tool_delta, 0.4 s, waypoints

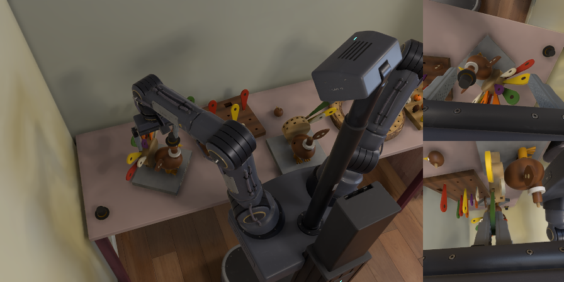R 453 1092 1034, -78 58 -23, 28 0 -96, 6. L -176 978 753, 0 100 0, -91 0 -42, 110. Base. Camera 1318, 0 79 61, 100 0 0

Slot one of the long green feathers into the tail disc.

R495500508500502500494 L500500500500500500500 B500500500
